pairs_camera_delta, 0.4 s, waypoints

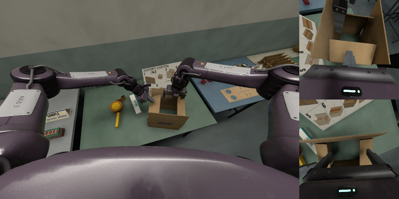R 160 -18 692, 2 37 93, 99 10 -7, 110. L 21 10 695, 63 48 60, -12 83 -54, 0. Base. Camera 847, 0 -54 -84

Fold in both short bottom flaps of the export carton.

R: position x=-19 y=+20 z=+38 rotation rx=+0.2 ry=-0.1 rz=-0.1 grip=+1 | L: position x=+13 y=+24 z=+37 rotation rx=+0.0 ry=-0.3 rz=-0.4 | base forward=+0 left=-1 turn_left=+0.0
